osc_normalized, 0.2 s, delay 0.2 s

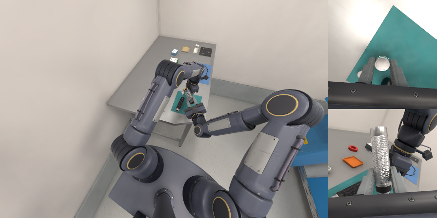R 498 82 137, 82 57 -9, 54 -69 48, 29. L 627 109 39, 1 -1 -100, -79 -61 0, 29. Camera 37 33 677, 49 25 -83, 46 -89 0

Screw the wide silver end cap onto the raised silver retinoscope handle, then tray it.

[0.000, 0.000, 0.000, 0.000, 0.000, 0.000, 0.67, -0.030, 0.002, 0.285, -0.158, 0.013, 0.089, 0.67]
